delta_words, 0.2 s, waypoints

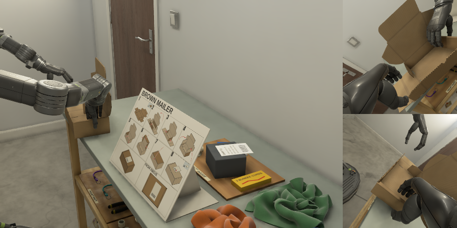R -337 693 1540, 0 100 1, -43 -1 90, 51, tips 15 14 124, 21 79 125, 4 79 125, -12 79 122, -28 82 109. L -514 623 1761, 18 98 3, -96 18 -20, 51, tips 15 -14 125, 21 -79 125, 4 -79 125, -12 -80 122, -28 -82 109. Base. Camera 1571, 0 39 92, 100 1 0

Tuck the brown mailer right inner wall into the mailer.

R up 3 away 1 tipaway 0 open 1t500500500i500500500m500500500r500500500l500500500 L up 1 near 1t500500500i500501500m500500500r500500500l500500500 B500500500
